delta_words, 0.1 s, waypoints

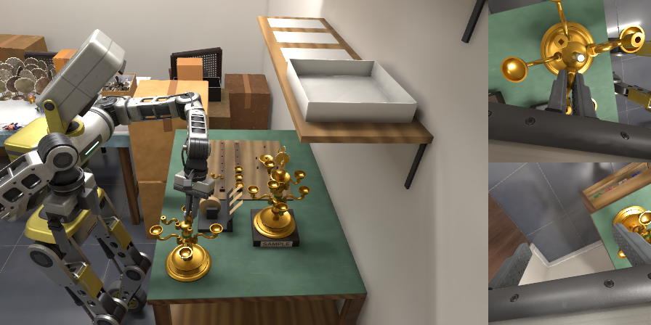R -341 618 582, 0 100 0, 21 0 98, 110. L -123 771 799, -10 96 -25, -93 0 38, 9. Base. Camera 966, 3 58 81, 100 -5 0

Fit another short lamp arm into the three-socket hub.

R left 1 near 1 L left 2 away 1 ccw 5 close 9 B500500500
